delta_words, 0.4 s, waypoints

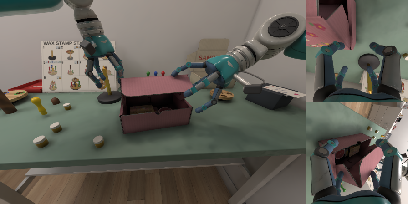R 99 123 272, -79 61 0, -55 -71 44, 111, tips 0 -62 123, 62 0 123, 0 62 123, -62 0 123. L -146 107 348, 13 99 10, -54 16 -83, 79, tips 0 47 123, 46 0 123, 0 -45 124, -46 0 123. Base. Head -3 30. Camera 1103, 0 50 87, 100 0 0

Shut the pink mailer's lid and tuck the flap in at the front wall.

R down 1 away 1 tipaway 0 close 14i500500500m500495501r502500500 L right 65 up 11 away 29 tipaway 2 tipleft 7 close 1t500500500i500500500m500500500r500500500 B500500500
